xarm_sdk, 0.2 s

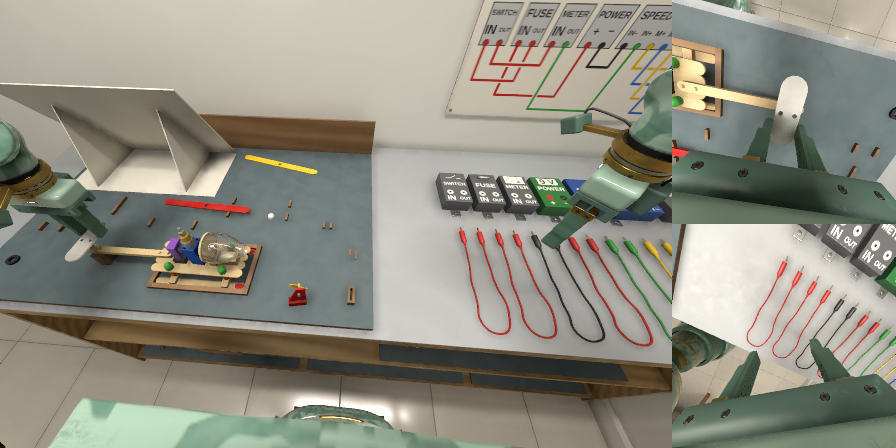R 423 -332 191, 0 -1 -100, 68 -73 0, 69. L 411 533 97, 0 0 -100, 0 100 0, 31. Base. Camera 142 7 513, 62 6 -78, 9 -100 0
right.set_servo_cartesian([422.7, -332.4, 190.9, 179.8, 0.3, 42.8])
right.set_gripper_position(537)
left.set_servo_cartesian([410.8, 532.8, 96.7, 180.0, -0.2, 179.9])
left.set_gripper_position(238)
base.move(0.0, 0.0, 0.0)

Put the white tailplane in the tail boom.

right.set_servo_cartesian([423.2, -332.7, 190.6, 179.8, 0.4, 42.8])
left.set_servo_cartesian([409.4, 536.6, 93.7, 179.9, -0.2, 180.2])
left.set_gripper_position(0)
base.move(0.0, -0.1, 0.0)
